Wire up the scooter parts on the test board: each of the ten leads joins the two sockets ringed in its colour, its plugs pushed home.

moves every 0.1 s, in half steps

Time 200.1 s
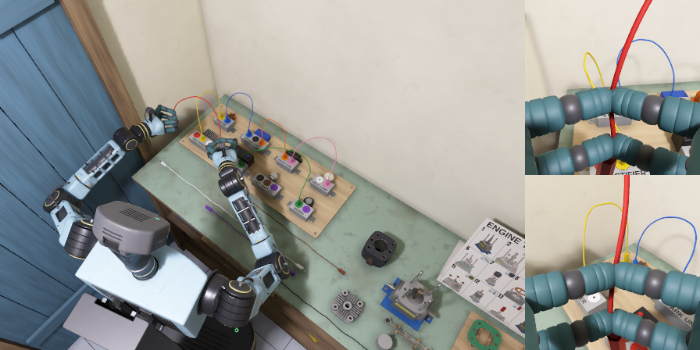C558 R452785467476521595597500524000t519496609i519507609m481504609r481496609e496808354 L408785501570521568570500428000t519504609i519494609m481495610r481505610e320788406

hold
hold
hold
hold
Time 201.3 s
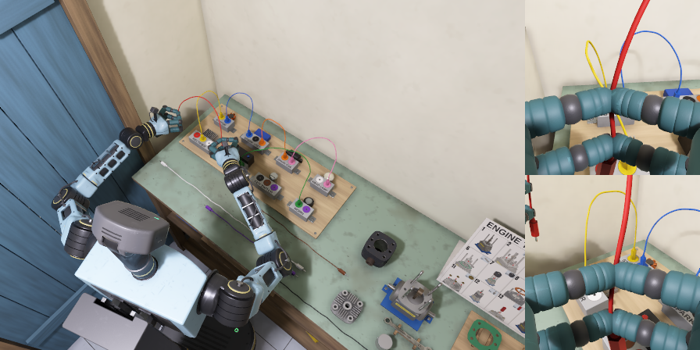C558 R451795475467521592594500534000t519496609i519507609m481504609r481496609e498806356 L411794508573520565567496426000t519504609i519494609m481495610r481505610e326791409

R515586558501480502500 L531586554495506494500
R515578551501500502500 L529582543500500500500
R512566541502518499500 L526570532505494506500
R505554527500526500500 L520554521506490508500
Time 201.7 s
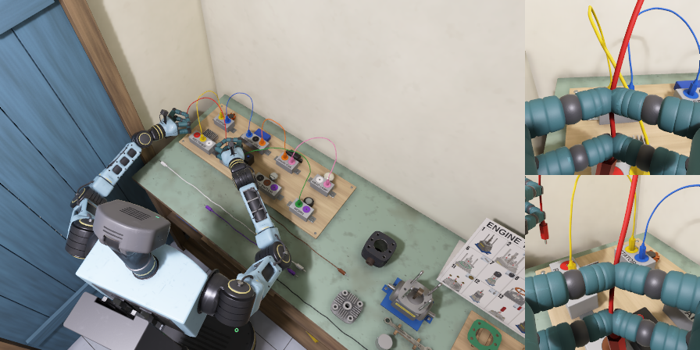C558 R453807483465521591593500535000t519496609i519507609m481504609r481496609e497802360 L415807515574520565567495426000t519504609i519494609m481495610r481505610e337797412

R502544517500524500500 L514540513506492508500
R501534511500518500500 L511530508
R501524506 L509522504
R502514504 L505512502501498502500
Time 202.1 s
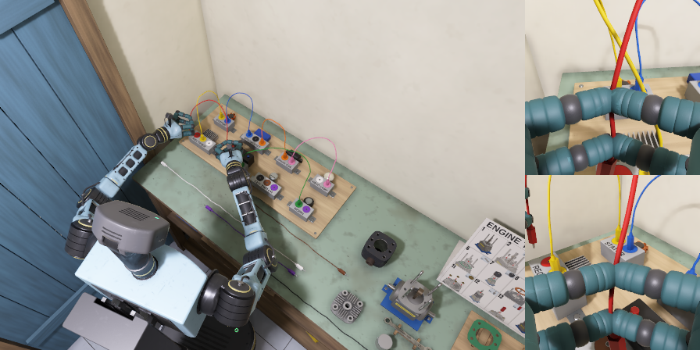C558 R454814486476521595597500525000t519496609i519507609m481504609r481496609e487807360 L417813518571521568569500428000t519504609i519494609m481495610r481505610e342799412

R500504500
hold
L501498497
hold
hold
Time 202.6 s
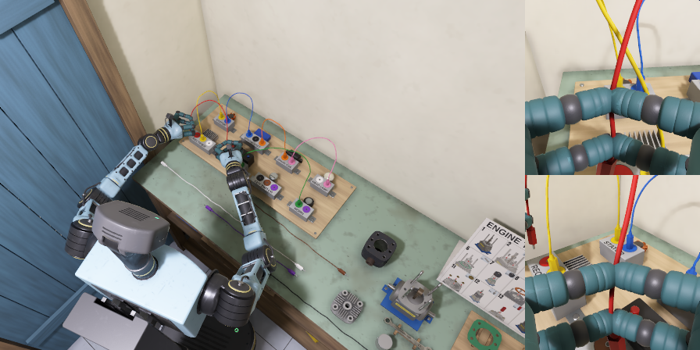C558 R453814487476521595597500524000t519496609i519507609m481504609r481496609e486807360 L417814518570521568570500428000t519504609i519494609m481495610r481505610e343799412

hold
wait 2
L500494496
hold
hold
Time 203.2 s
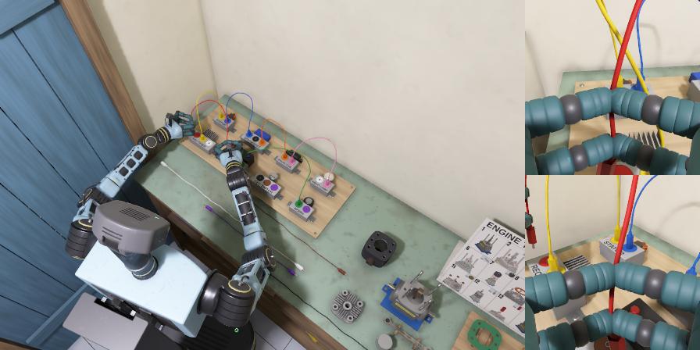C558 R453814487476521595597500524000t519496609i519507609m481504609r481496609e486807360 L417814518570521568570500428000t519504609i519494609m481495610r481505610e343799412

hold
L501498497
hold
hold
hold
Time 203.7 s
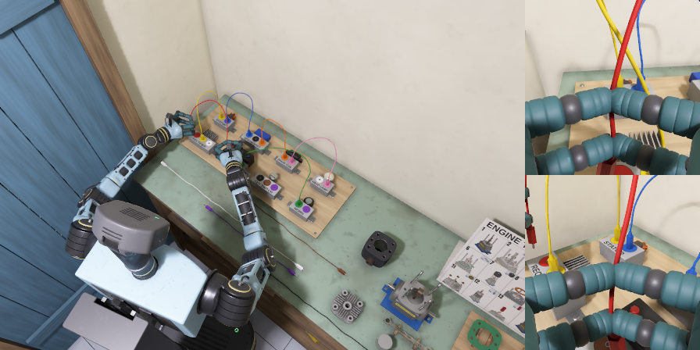C558 R453814487476521595597500524000t519496609i519507609m481504609r481496609e486807360 L417814518570521568570500428000t519504609i519494609m481495610r481505610e343799412

R506504495 L511504494
R512512489 L521510493
R518518486 L529516491
R519518488 L531516490
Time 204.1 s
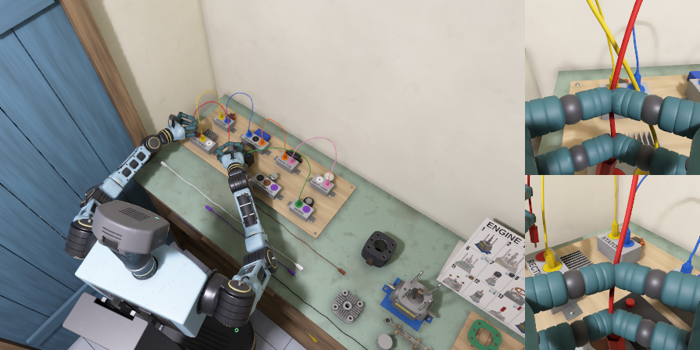C558 R455816485476521595597500524000t519496609i519507609m481504609r481496609e487808359 L420816518570521568570500428000t519504609i519494609m481495610r481505610e345800413

R511514492 L523514492
R505512497 L513510495
R502508499 L505508497
R502504499
